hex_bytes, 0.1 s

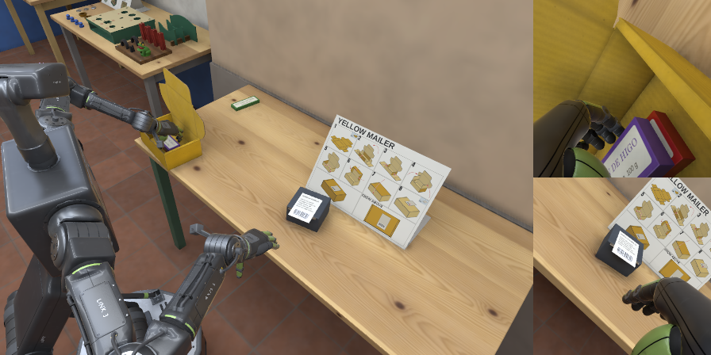R -39 844 574, 5 100 6, 57 -8 82, 96, tips 15 -12 123, 21 106 124, 4 106 125, -12 107 121, -27 103 103. L -415 972 1239, -23 93 30, -79 1 -61, 70, tips 15 -4 124, 21 -88 125, 4 -90 125, -12 -89 122, -27 -91 109. Base. Camera 1808, 0 69 72, 100 0 0

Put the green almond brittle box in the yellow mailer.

8008008008008008000008008008008008008008008008008008008008008008007FA8007DC80080080047A800800800800800800800800800800800800800800800800800800
